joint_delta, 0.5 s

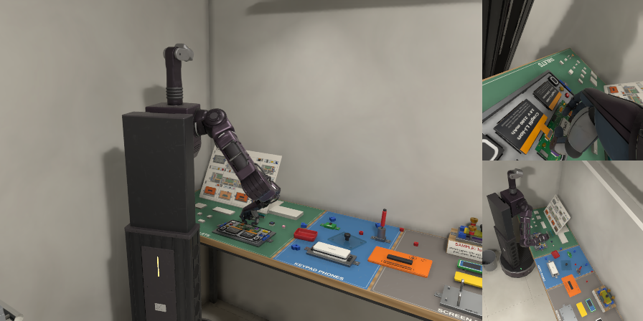R joints -48 37 19 114 80 -65 -86, 169 -279 31, 0 0 -100, 31 95 0, 12, tips 14 22 91, 14 56 92, 6 37 62, -8 34 55, -18 33 50. Torso joints 789. Base. Camera -1351 -612 754, 94 23 -27, 24 -97 1

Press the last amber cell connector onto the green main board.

R679562204595372468606501t500500501i500500500m500500500r500500500l500499500 B500500500
